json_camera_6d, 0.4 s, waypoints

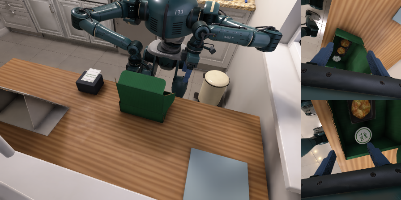R -85 -99 1029, -6 73 69, -29 64 -71, 75. L 163 -121 860, -17 73 66, -8 66 -75, 80. Base. Camera 1621, 3 -66 -75
{"right": {"position": [-0.085, -0.099, 1.029], "rotation": [0.955, 0.241, -0.175, -0.292, 0.645, -0.706], "gripper": 0.075}, "left": {"position": [0.163, -0.121, 0.860], "rotation": [0.983, 0.179, 0.049, -0.083, 0.658, -0.749], "gripper": 0.080}, "base": [0.000, 0.000, 0.000]}

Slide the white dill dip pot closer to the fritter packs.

{"right": {"position": [-0.096, -0.067, 1.014], "rotation": [0.952, 0.246, -0.183, -0.303, 0.661, -0.687], "gripper": 0.075}, "left": {"position": [0.163, -0.121, 0.860], "rotation": [0.983, 0.180, 0.049, -0.083, 0.658, -0.749], "gripper": 0.080}, "base": [0.000, 0.000, 0.000]}
